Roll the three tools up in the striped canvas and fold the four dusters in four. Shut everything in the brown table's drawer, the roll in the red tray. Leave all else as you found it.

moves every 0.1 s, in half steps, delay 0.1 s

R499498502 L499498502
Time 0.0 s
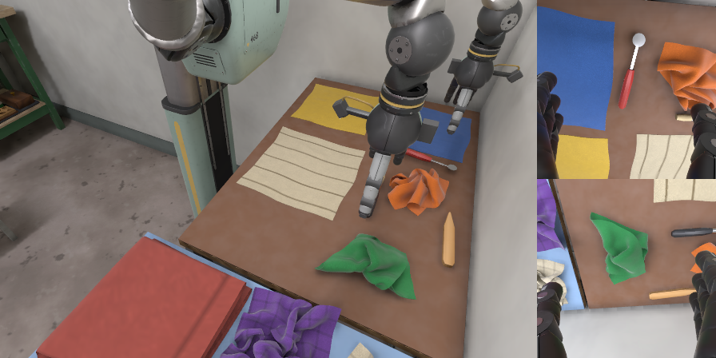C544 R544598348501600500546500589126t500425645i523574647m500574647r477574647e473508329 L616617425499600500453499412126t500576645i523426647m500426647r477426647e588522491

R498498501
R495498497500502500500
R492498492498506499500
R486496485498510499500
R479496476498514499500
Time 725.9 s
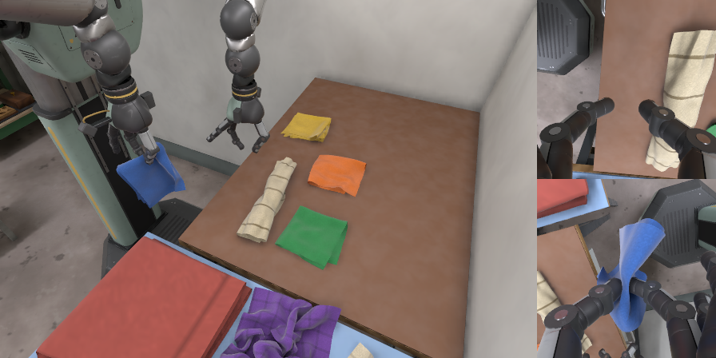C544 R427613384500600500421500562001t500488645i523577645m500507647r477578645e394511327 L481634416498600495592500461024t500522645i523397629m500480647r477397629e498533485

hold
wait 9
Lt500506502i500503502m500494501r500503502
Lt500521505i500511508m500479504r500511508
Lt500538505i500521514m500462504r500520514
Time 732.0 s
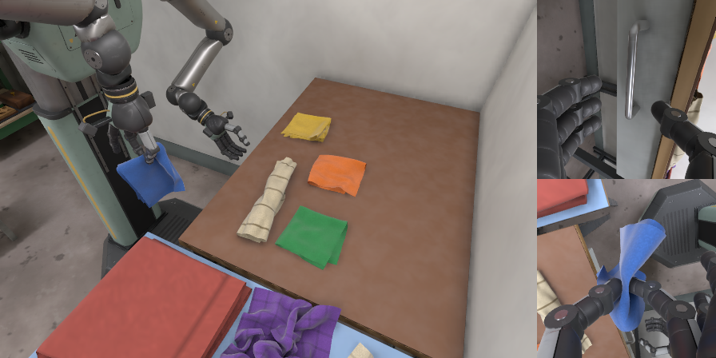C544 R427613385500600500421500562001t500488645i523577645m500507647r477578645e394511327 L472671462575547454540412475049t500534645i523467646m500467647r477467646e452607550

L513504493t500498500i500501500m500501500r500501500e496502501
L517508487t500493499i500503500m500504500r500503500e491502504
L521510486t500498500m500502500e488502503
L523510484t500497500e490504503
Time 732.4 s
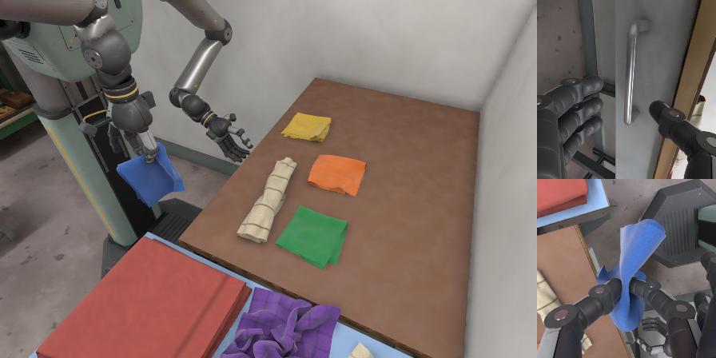C544 R427613385500600500421500562001t500488645i523577645m500507647r477578645e394511327 L476673460575547454540412476044t500531644i523469646m500469647r477469646e451607550

L523510486t500492498i500505499m500505499r500505499e490504503
L520508489t500500501i500501500m500501500r500500501e492504500
L514506492r500501500e496502499
Lt500504501
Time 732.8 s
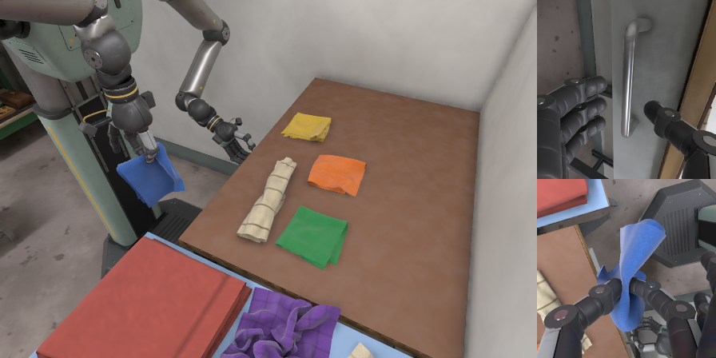C544 R427613385500600500421500562001t500488645i523577645m500507647r477578645e394511327 L481675457575547454540412476037t500527644i523472646m500472646r477471646e449608551

hold
L498498501
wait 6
Lt500497500i500503500m500503500r500503500
Lt500495500i500504500m500505500r500504500
Li500504500
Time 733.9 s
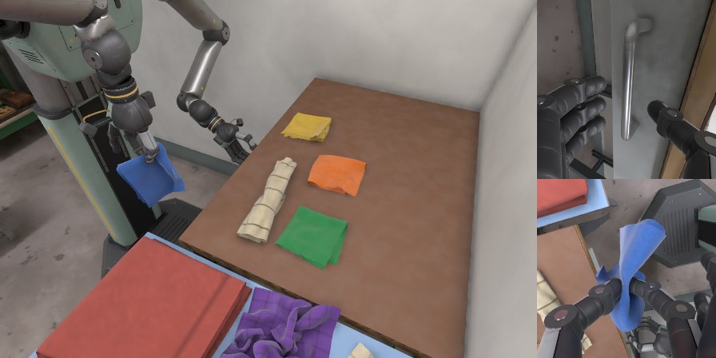C544 R427613385500600500421500562001t500488645i523577645m500507647r477578645e394511327 L481676457575547454540412475040t500530645i523473646m500473647r477472646e448608551

Lt500495500i500504500m500505500r500504500
Lt500495500i500504500m500504500r500504500
Lt500498500i500501500m500501500r500501500
Lt500493498i500503499m500503499r500503499
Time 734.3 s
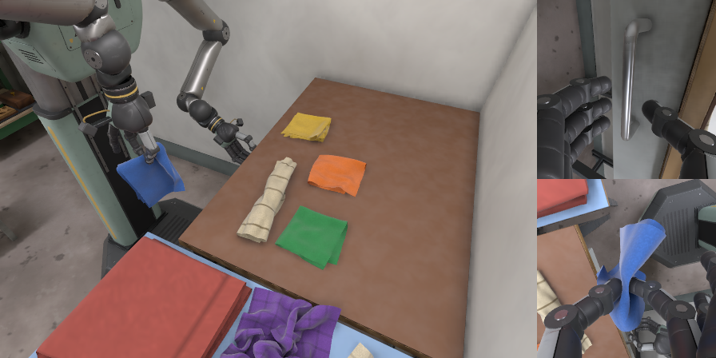C544 R427613385500600500421500562001t500488645i523577645m500507647r477578645e394511327 L481676457575547454540412475028t500524645i523477646m500478647r477477646e448608551

Lt500499500i500502500m500501500r500502500
Lt500496499m500502500
L502500499t500501501i500499501m500500501r500499501
L504502499i500500501r500500501
L505502497
L507502496i500501500
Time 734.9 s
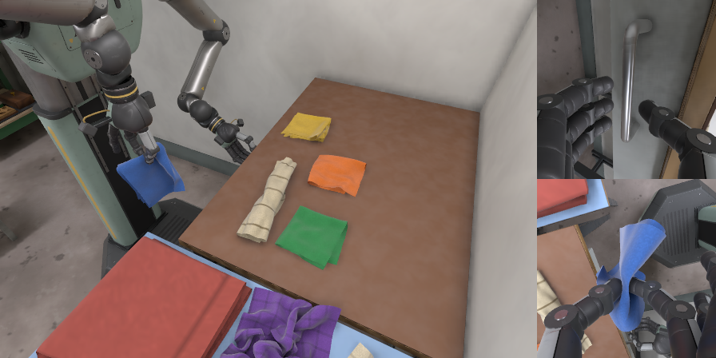C544 R427613385500600500421500562001t500488645i523577645m500507647r477578645e394511327 L482676456575547454540412476025t500522645i523478647m500479647r477478647e449608551

L507504496
L507504496
L509502496
L507502496
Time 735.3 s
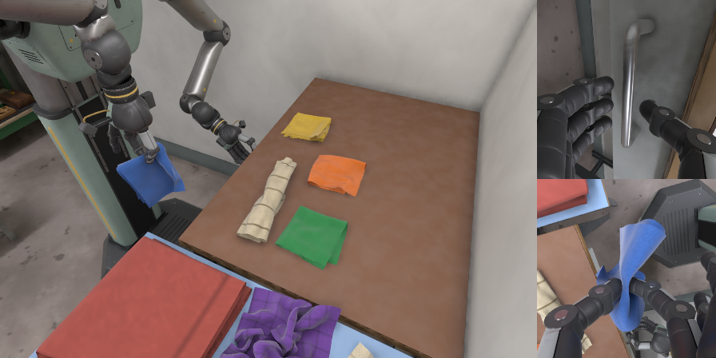C544 R427613385500600500421500562001t500488645i523577645m500507647r477578645e394511327 L484677455575547454540412475026t500522645i523479647m500479647r477479647e449608550

L503502497
L501500498
hold
hold
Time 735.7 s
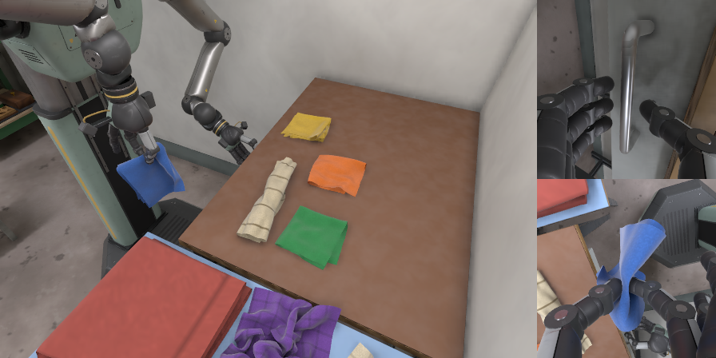C544 R427613385500600500421500562001t500488645i523577645m500507647r477578645e394511327 L485678455575547454540412476026t500522645i523479647m500479647r477479647e450608550

hold
Lt500496500i500504500m500505500r500504500
Lt500495500i500505500m500506500r500506500
Lt500495500i500505500m500506500
Lt500495500i500505500m500506500r500506500
Lt500495500i500505500m500506500r500506500
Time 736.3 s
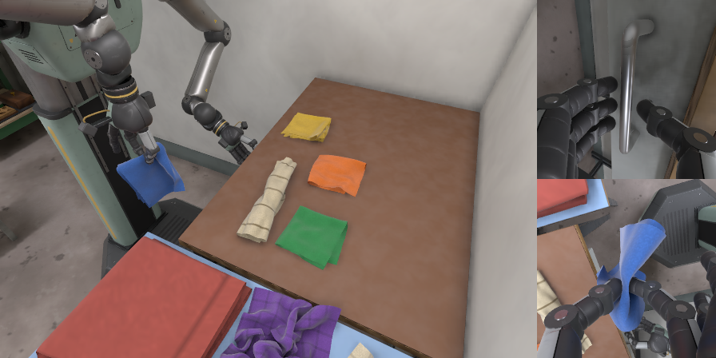C544 R427613385500600500421500562001t500488645i523577645m500507647r477578645e394511327 L485678455575547454540412476017t500519645i523483647m500484647r477483647e450608550

Lt500495500i500505500m500506500r500506500
Lt500495500i500506500m500506500r500506500
Lt500499500i500506500m500501499r500506500
Lt500491496i500505498m500507497r500505498
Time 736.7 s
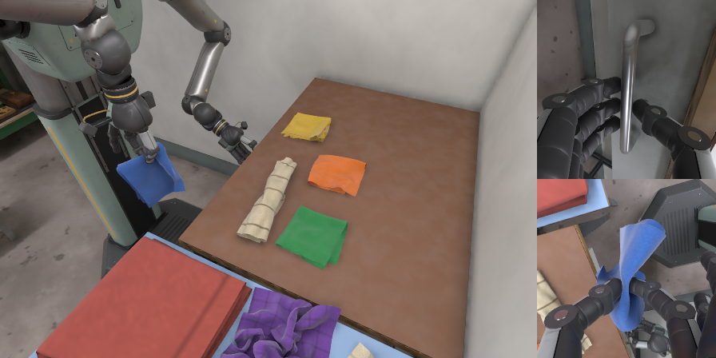C544 R427613385500600500421500562001t500488645i523577645m500507647r477578645e394511327 L485678455575547454540412475008t500515646i523488648m500489648r477489648e450608550

L500498500t500481490i500509495m500512494r500510495
Lt500473485i500514493m500516493r500514493
Lr500514493
Lm500516493r500514493
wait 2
